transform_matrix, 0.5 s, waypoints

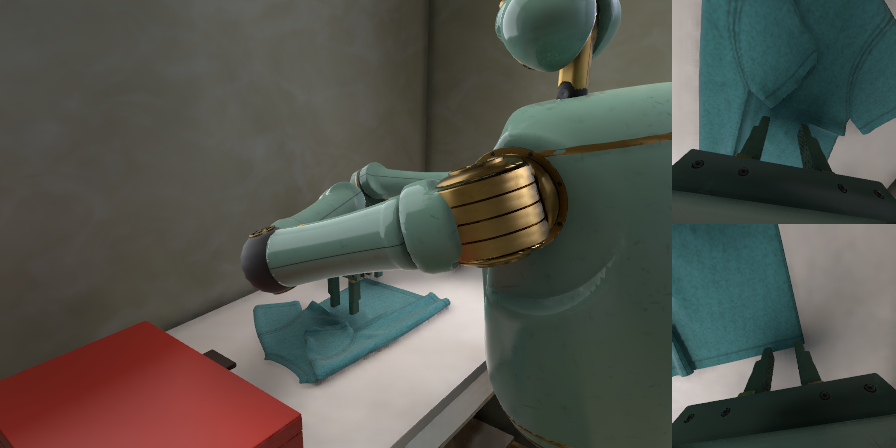R 560 -142 817, 0 0 -100, 100 0 0, 29. L 488 35 820, 0 -1 -100, 100 0 0, 40. Base. Camera -160 752 1312, 65 -70 -32, -74 -67 -3
right matrix: 0.000 1.000 0.004 0.560 1.000 0.000 0.002 -0.142 0.002 0.004 -1.000 0.817; gripper: 0.029
left matrix: 0.001 1.000 0.000 0.488 1.000 -0.001 -0.009 0.035 -0.009 0.000 -1.000 0.820; gripper: 0.040
base: 0.000 0.000 0.000

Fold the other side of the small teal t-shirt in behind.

right matrix: -0.010 1.000 0.000 0.560 1.000 0.010 0.001 -0.143 0.001 0.000 -1.000 0.817; gripper: 0.030
left matrix: 0.002 1.000 -0.002 0.488 1.000 -0.002 -0.007 0.035 -0.007 -0.002 -1.000 0.820
